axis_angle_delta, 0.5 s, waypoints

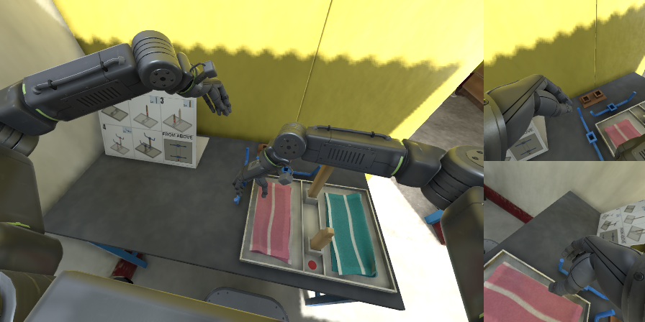R 396 37 147, -18 -13 -98, 0 99 -13, 55, tips 13 6 104, 18 73 105, 4 73 105, -10 74 102, -23 75 92. L 523 132 326, 1 -43 -90, -100 -2 0, 0, tips 13 -37 105, 18 -45 106, 4 -42 105, -11 -42 102, -23 -44 92. Base. Camera 130 16 609, 63 12 -77, 19 -98 0

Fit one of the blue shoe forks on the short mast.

right position: 12.3 5.4 -6.1; rotation: -0.42 -0.89 0.16 11.0; gripper: 5.5; thumb: 0.0 -0.1 0.0; index: 0.0 0.0 0.0; middle: 0.0 0.0 0.0; ring: 0.0 0.0 0.0; little: 0.0 0.0 0.0
left position: 0.0 0.0 0.0; rotation: -0.89 0.27 -0.36 0.1; thumb: 0.1 -0.4 -0.2; index: 0.0 0.3 -0.1; middle: 0.0 0.2 -0.1; ring: 0.0 0.0 0.0; little: 0.0 0.0 0.0
base: 0.0 0.0 0.0
